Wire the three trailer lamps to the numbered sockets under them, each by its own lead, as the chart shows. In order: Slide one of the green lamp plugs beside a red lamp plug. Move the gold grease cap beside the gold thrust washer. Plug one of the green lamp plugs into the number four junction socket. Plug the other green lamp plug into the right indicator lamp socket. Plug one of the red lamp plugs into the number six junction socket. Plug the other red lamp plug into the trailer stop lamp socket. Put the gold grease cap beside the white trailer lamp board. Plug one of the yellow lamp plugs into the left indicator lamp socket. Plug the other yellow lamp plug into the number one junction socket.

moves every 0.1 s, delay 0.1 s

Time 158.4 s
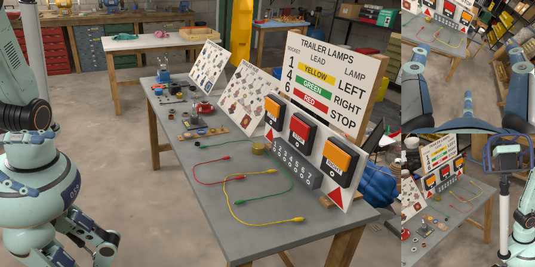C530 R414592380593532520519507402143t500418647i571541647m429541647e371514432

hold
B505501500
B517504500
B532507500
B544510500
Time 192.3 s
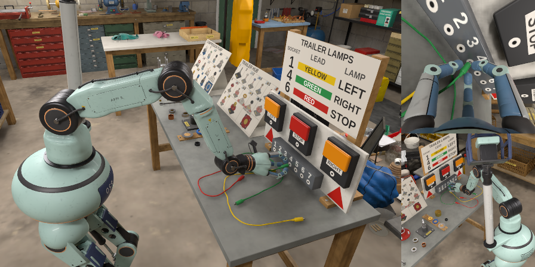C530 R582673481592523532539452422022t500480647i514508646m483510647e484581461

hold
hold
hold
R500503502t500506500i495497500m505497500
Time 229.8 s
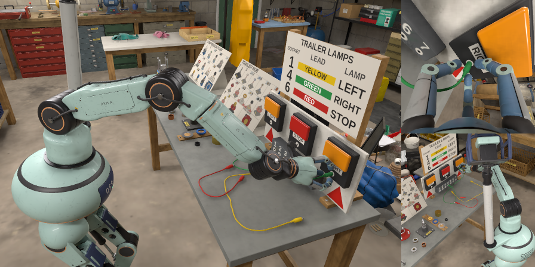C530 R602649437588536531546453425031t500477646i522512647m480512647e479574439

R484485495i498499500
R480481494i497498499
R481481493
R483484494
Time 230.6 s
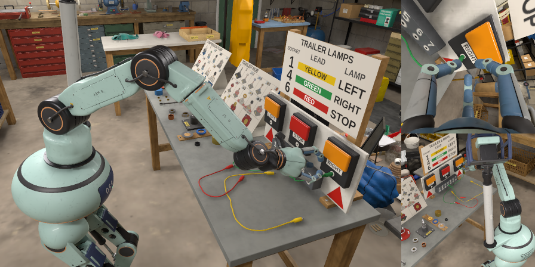C530 R591638433588537531546453425030t500477646i520511647m480512647e472560437

R491503502497499501500t500498500i501501500m498501500
R480507505494498503500
R473517513491496504500
R472530521489495505500
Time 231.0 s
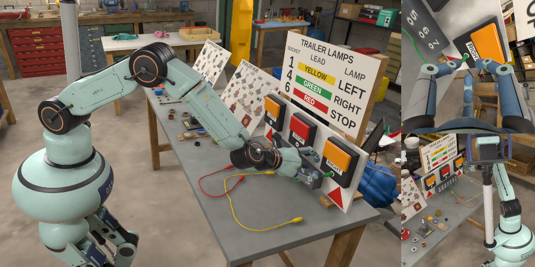C530 R585640435586541531549450429033t500476646i521512647m479512647e470556439

R479541527487495506500i501500500
R488548531487495506500
R502547528490496505500
R515540523494498503500
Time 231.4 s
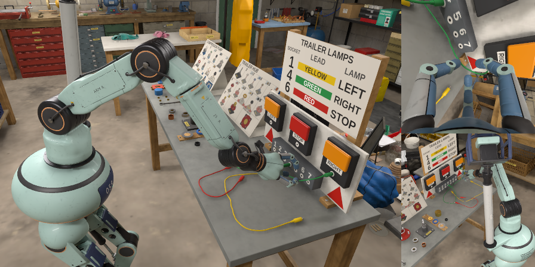C530 R577659447580553528558442443034t500475646i521512647m478513647e474560445

R519527515497499502500
R518517509
R516511505
R513509504
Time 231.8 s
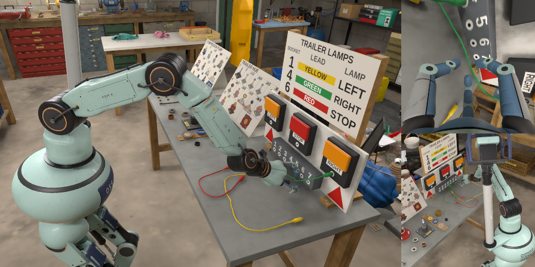C530 R585670453578556528561441446034t500475646i521512647m478513647e479571447

R507504502
hold
R500499500
hold
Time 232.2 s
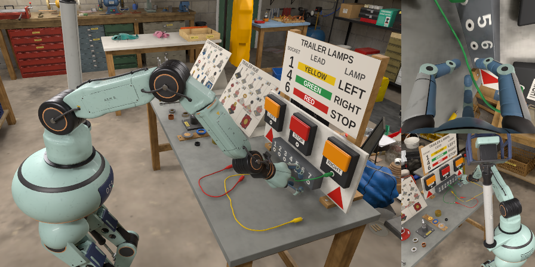C530 R588672454578556527561441446034t500475646i521512647m478513647e480572448

Rt500505500i496498500m504497500
R501500500
R502501500i496498500m505497500
Rt500505500i496498500m505497500
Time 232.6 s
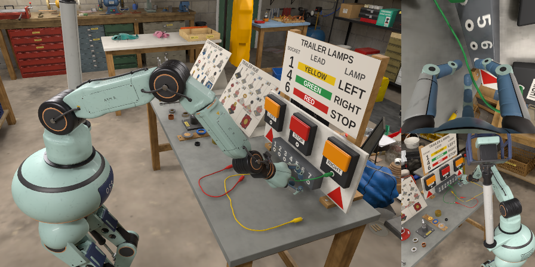C530 R588672454578556527560441446026t500480646i518510647m482510647e480573448

R502501501t500505500i496498500m505498500
R502501500i496497500m505498500
Rt500505500i495497500m505497500
R500501499t500505500i495497500m505497500
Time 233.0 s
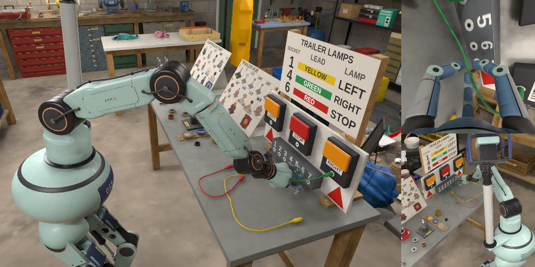C530 R589673454578556527560441446015t500485646i514508647m487508647e481574448

R500500498i495498500m505497500
R497499495501501500500t500505500i495497500m505497500
R493499491502501500500t500505500i495497500m505497500
R491501484503502501500t500505500i495497499m505497499
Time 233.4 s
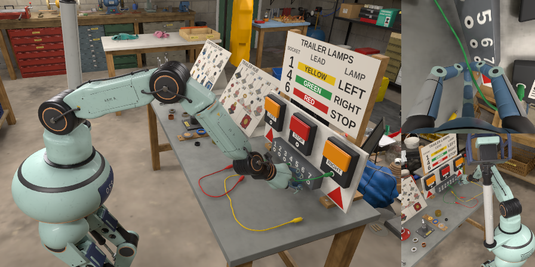C530 R587673451579555527560442445003t500491647i509505647m493504647e480573447

R491502478505504502500t500505500i495497499
R490503472506504502500t500503498i495497497m506497497
R489503469507504502500t500507496i490494495m510494494
R489504469507505502500t500510494i487492492m514491491
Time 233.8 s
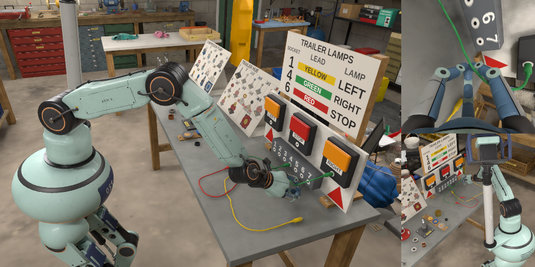C530 R583674440579555528558449436000t500493647i507504647m494504647e478573440

R490504470506505502500
R491503474505504502500
R493502479504503502500
R495502485503502501500
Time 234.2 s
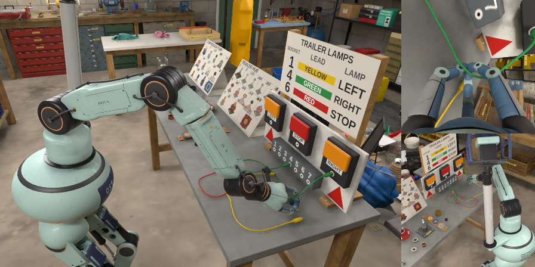C530 R579675428579556527555456429000t500493647i506503647m494503647e477573433

R497502491502501501500
R498501495
hold
hold
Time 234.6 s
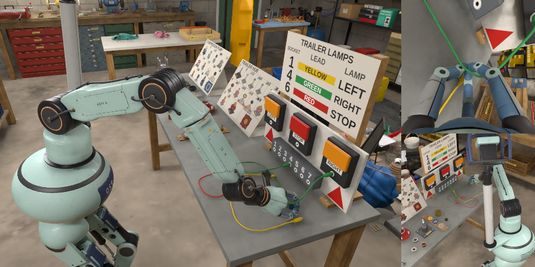C530 R578675426578556527555458428000t500493647i506503647m494503647e476574432

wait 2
Rt500507496i490495493m511494493
Rt500498498i499500497m501500497
Rt500488500i510506499m490506499
Rt500486500i513508500m486508500
Rt500487501
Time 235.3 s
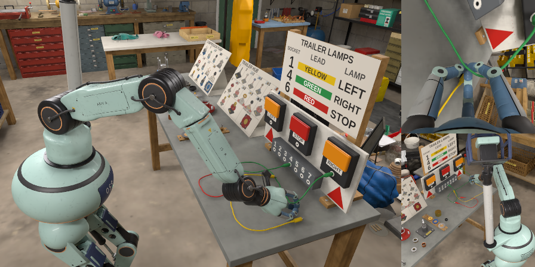C530 R578675426578556527555458428007t500487646i510505645m491505645e476574432

hold
hold
hold
R500500500501500499500
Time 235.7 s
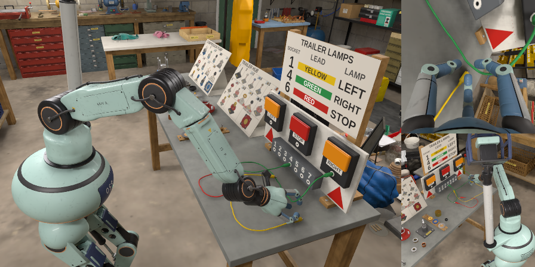C530 R578675426578556527555458428030t500477647i519511646m481511647e476574432

R500499500501500497500
R499496500502500495500
R498491499503500493500
R495485498503500491500
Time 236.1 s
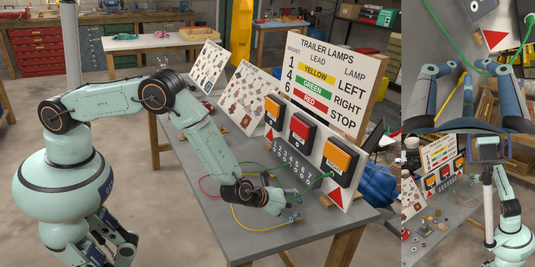C530 R578673426582549529552457426030t500477647i520511646m480511647e476574431

R491480497503500491500
R484478496502500493500
R475478497
R468480501500500501500
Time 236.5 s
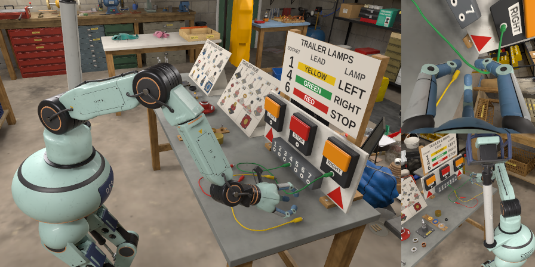C530 R571664425587540530547454425030t500477647i520511646m480511647e472566429

R465484505498500506500
R471489505498499506500
hold
R497500500500500501500
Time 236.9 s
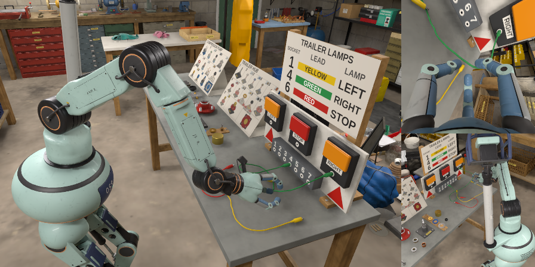C530 R559659426584546529550455426030t500477647i520511647m480511647e467555431

hold
hold
hold
hold
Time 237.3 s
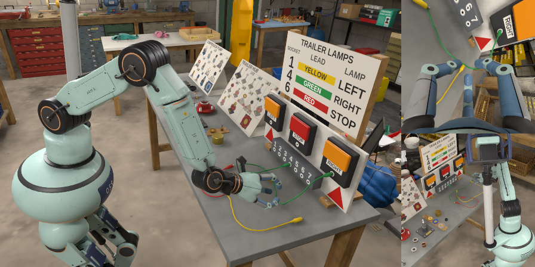C530 R559659426584546529550455426030t500477647i520511646m480511647e467555431

hold
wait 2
R494501508500494501500t500502499i498499499m503499499
R487503517499488502500t500505498i494497497m507496497
R479506527498485503500t500501500i498499500m502499499
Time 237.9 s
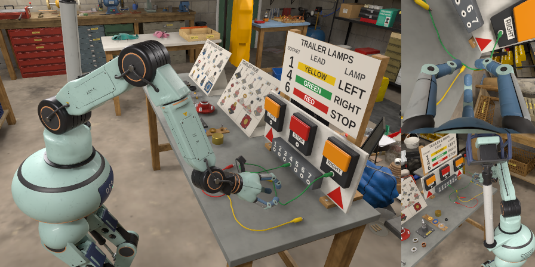C530 R557659429581547534555456429028t500478646i519511646m481511646e466555431

R473509536499483503500t500503499i496497498m505497498
R471511541499482503500t500505498i493496497m507496497
R472512542498482502500t500500501i501500501m499500501
R474514541498483502500t500501500i498499500m502499500
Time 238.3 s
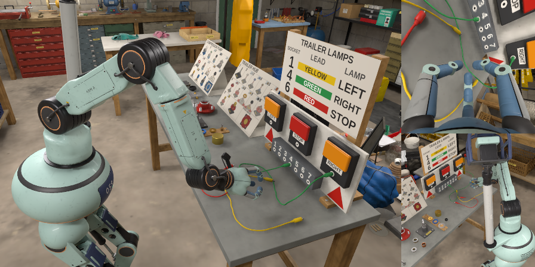C530 R546663445569551551572457446015t500483644i513507643m488507644e466553433

R477517541499484503500t500497501i503502502m497502502
R483518537499485502500t500499501i503502502m496502502
R490518530498487502500i503502502
R496516520499491501500
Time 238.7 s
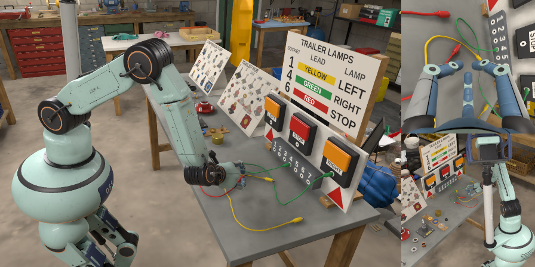C530 R536671462554554564584458465021t500481646i516509646m485509646e470557437

R501512513500494501500
R502507506
R501502501500499500500
R499500500
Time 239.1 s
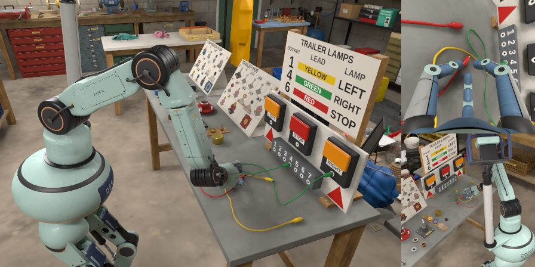C530 R536675467548555568587459472024t500480647i517510647m483510647e472560438

hold
hold
R502501502499499500500
R504501503
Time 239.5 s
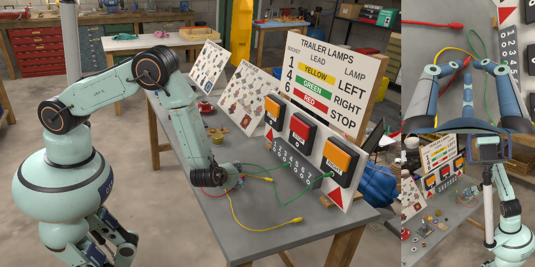C530 R536675467548555568587458472024t500481647i517510647m483510647e472560439

R504501504
R503501504500499500500
R503502504
R504502504500499501500
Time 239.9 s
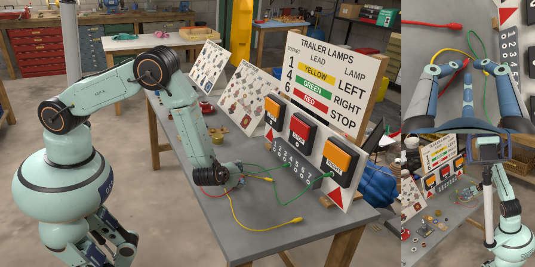C530 R537676469547556568587458474024t500481647i517510647m483510647e473561440

R504501504
R504502504
R503502504
R503502504
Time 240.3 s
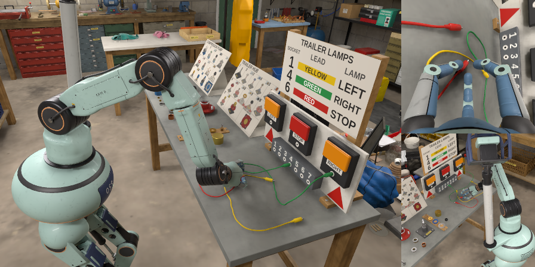C530 R539677471546556569588459475024t500481647i517510647m483510647e474562441

R503503503
R503504502
R502504502
R501505501
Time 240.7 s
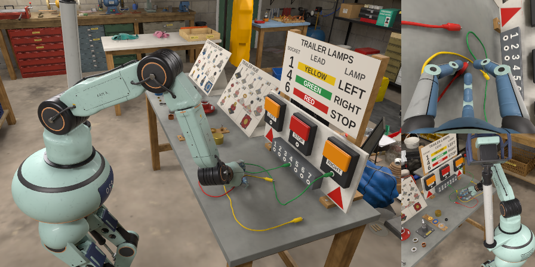C530 R540678472546556569588459475024t500481647i517510647m483510647e475564441

R501506500
R500506500
R500505500
R500499500t500498501
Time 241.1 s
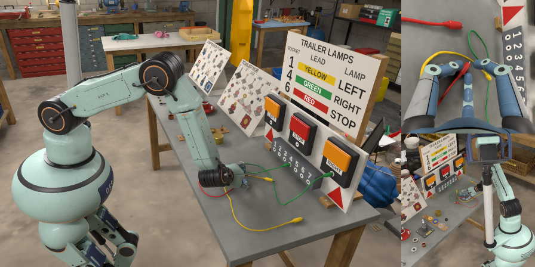C530 R540680472546556569588459475022t500482646i517510647m484510647e476565441

hold
hold
hold
hold
hold
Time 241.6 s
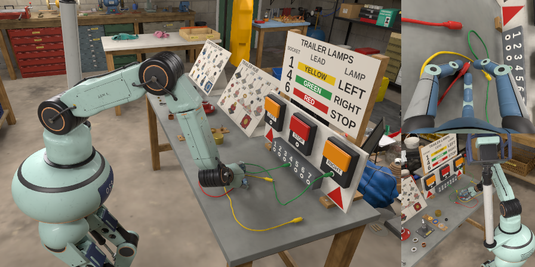C530 R540680472546556569588459475024t500481647i517510647m483510647e476565441

R500501500t500505500i496497500m504498500
R500502500
R500502500t500505500i495497500m505497500
R501502501t500505500i495498500m505497500
Rt500501499i498499499m502499499
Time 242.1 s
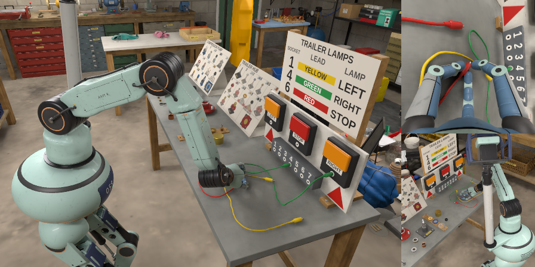C530 R540680472546556569588459475014t500486647i513507647m487508647e476565441

R501501501t500502498i496498497m504497497
R501501502t500502498m504496496
Rt500505499i496498498m505495497
Rt500504500i498499500m504496499
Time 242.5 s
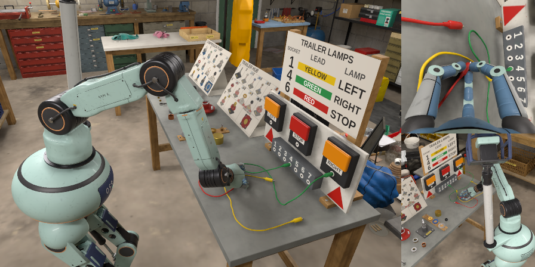C530 R541680473546556569588459475010t500487646i509505644m488508646e476566442

hold
Rt500503499m504495498
hold
hold
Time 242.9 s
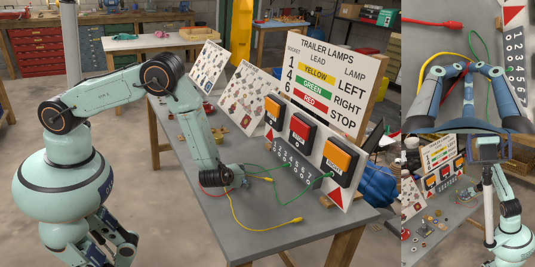C530 R541680473546556569588459475008t500488647i508504645m488509647e476565442

hold
R500498500
R500496500
R501493500
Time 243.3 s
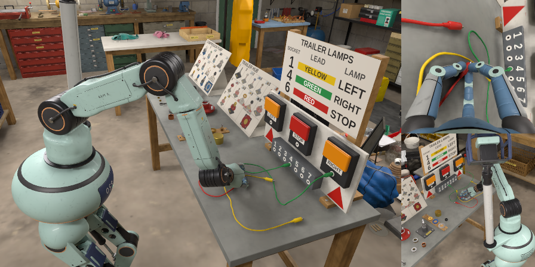C530 R541680473546556569588459475009t500487647i508504645m488509647e476565442

R506488497500505499500
R514483494501511499500
R527483490501516499500
R538486486501519499500
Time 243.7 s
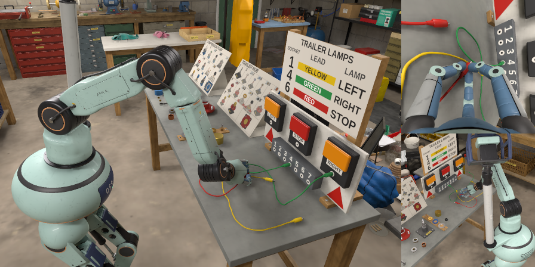C530 R548673470556555561582458462009t500487647i508504645m488508647e474560443

R543490484501519499500
R545493485501519499500
R547496487500519499500
R546499490500518499500t500504498m504494497
